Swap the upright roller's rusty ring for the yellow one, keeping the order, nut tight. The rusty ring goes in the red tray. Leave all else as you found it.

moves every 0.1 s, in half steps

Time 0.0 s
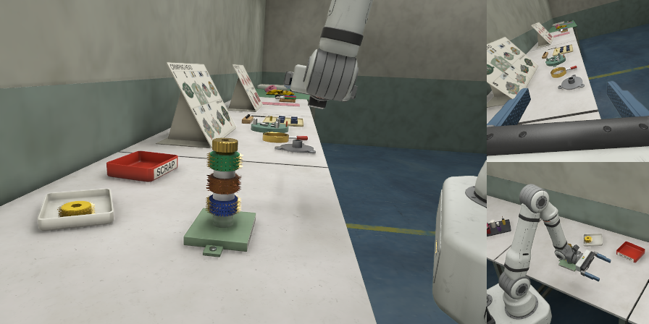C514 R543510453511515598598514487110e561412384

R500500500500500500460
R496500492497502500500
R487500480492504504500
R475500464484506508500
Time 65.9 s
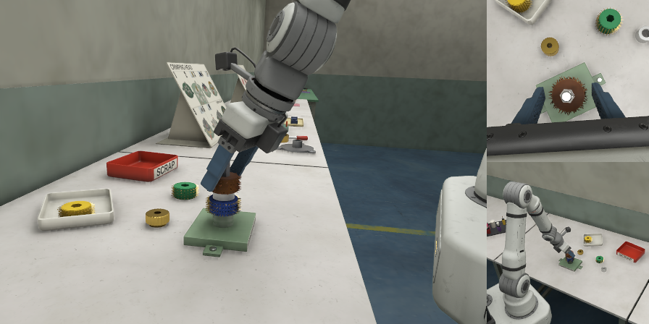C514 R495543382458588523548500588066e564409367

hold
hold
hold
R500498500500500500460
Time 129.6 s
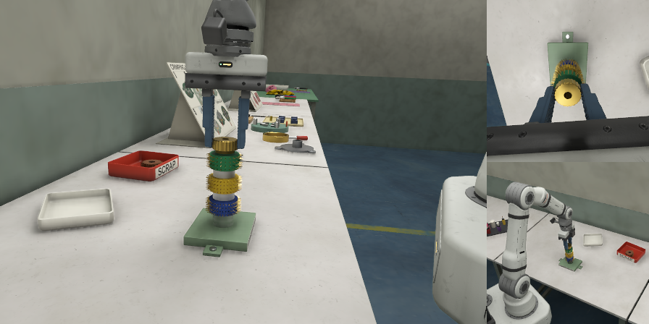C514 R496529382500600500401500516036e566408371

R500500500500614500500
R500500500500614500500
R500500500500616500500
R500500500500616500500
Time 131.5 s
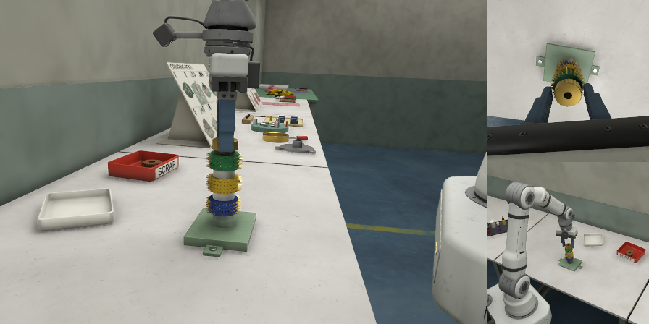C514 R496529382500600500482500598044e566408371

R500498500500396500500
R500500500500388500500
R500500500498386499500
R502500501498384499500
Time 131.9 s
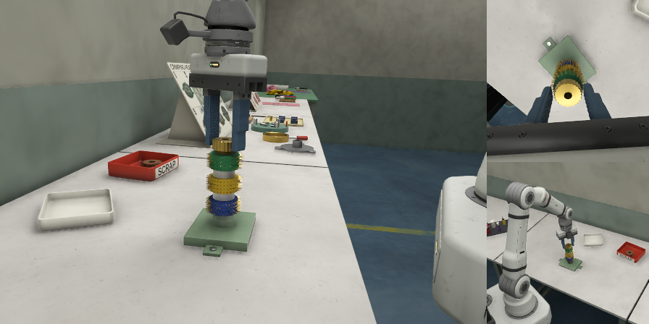C514 R496529382500600500419500559044e566408371

R502500501500384500500
R500500500499384502500
R500498500499384502500
R500500500500386500500
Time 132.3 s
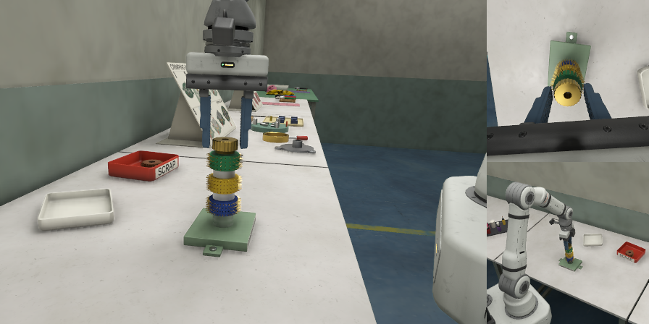C514 R496529382500600500402500483044e566408372

R500500500500386500500
R501500498500384500500
R500500500500384500500
R500500500500384500500
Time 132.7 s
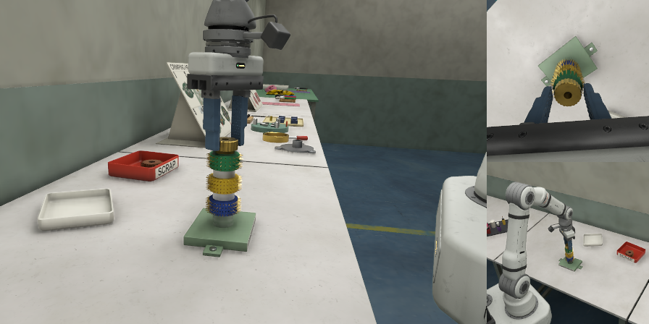C514 R496529382500600500444500417044e566408372

R500500500500384500500
R500500500500384500500
R500498500500386500500
R500498500500386500500
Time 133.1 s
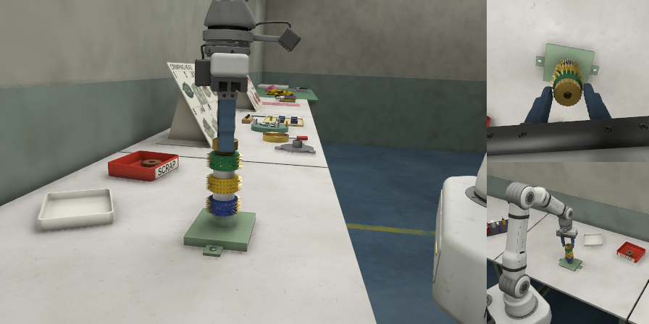C514 R496529382500600500521500402044e566408371

R500500500500384500500
R500500500499384502500
R500500500500384500500
R500500500500386500500
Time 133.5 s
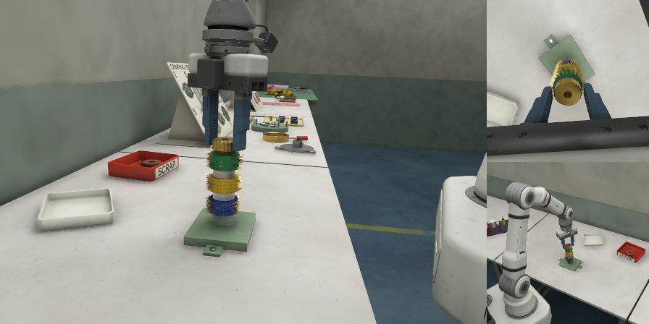C514 R496529382500600500585500448044e566408372

R500500500500384500500
R500500500500384500500
R502498501500384500500
R500498500499386502500
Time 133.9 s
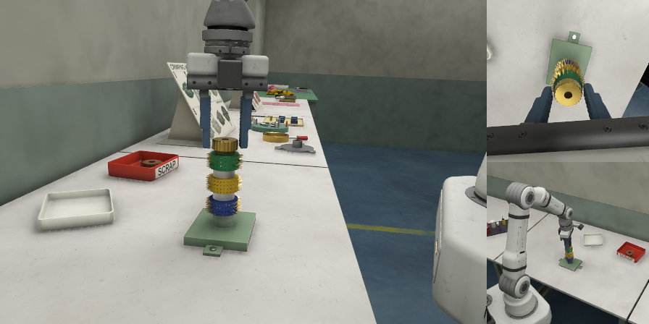C514 R496529382500600500597500526044e566408371

R500500500499386502500
R500500500500388500500
R500500500500404500500
R500500500500428500500
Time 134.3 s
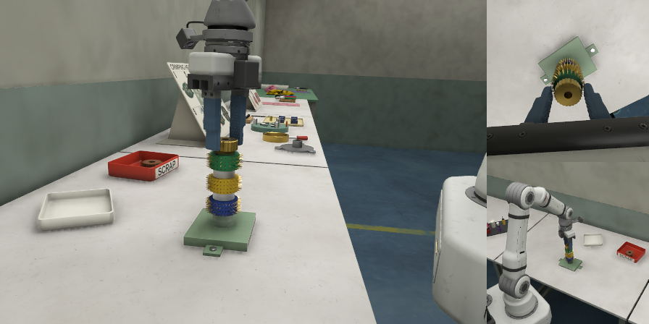C514 R496529382500600500553500585044e566408372

R500500500500460500500
R501500498500484500500
hold
hold
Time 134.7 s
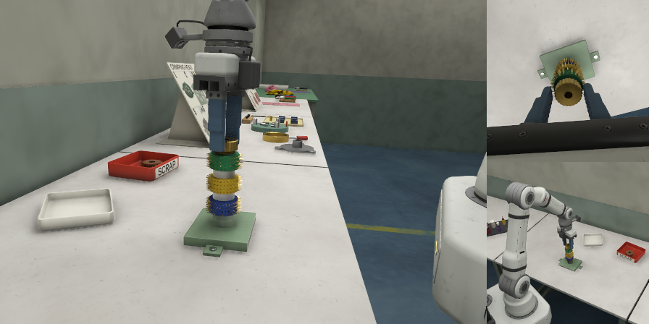C514 R496529382500600500537500593044e566408371

hold
R500500500500500500460
R500500500500500500460
R500500500500500500460
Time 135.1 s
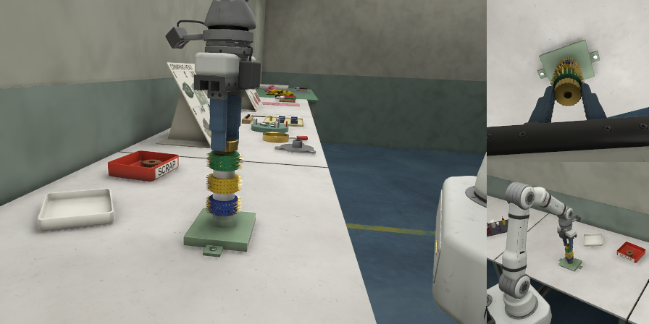C514 R496529382500600500537500593037e566408371

hold
R500500500500524500500
R500500500500564500500
R500500500500598500500
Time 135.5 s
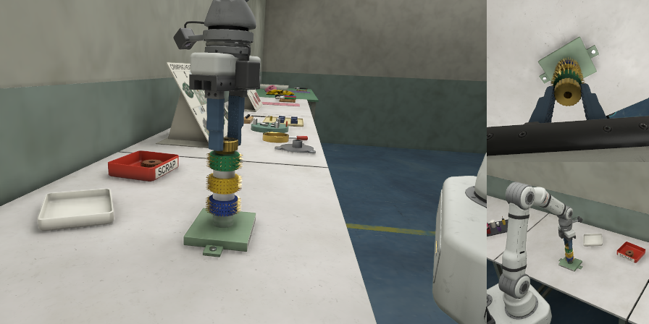C514 R496529382500600500561500579036e566408372

R500500500500612500500
R500500500500618500500
R500500500500620500500
R500500500500620500500
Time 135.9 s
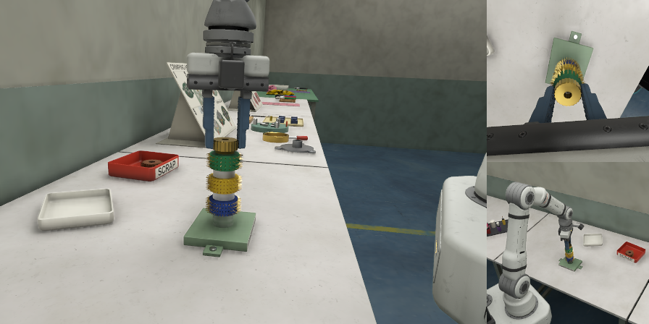C514 R496529382500600500600500509036e566408372

R500500500500618500500
R500500500501618498500
R500500500501618498500
R500500500501620498500
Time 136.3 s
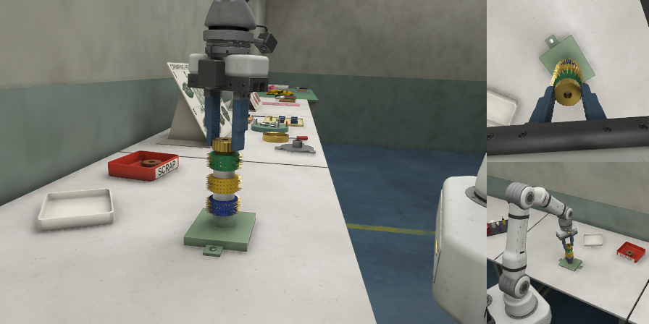C514 R496529382500600500574500433036e566408371

R500500500498620499500
R500500500498618499500
R500500500498618499500
R500500500498620499500
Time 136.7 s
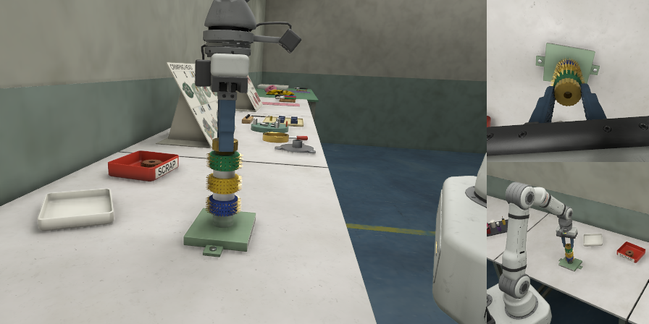C514 R496529382499600500501500400036e566408371

R500500500498620499500
R500500500498620499500
R501500498498618499500
R501500498498618499500
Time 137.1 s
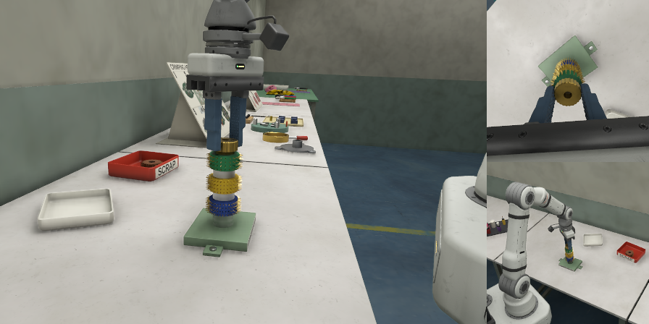C514 R496529382500600500427500432036e566408371

R501500498498620499500
R501500498498620499500
R501500498498620499500
R501500498498618499500
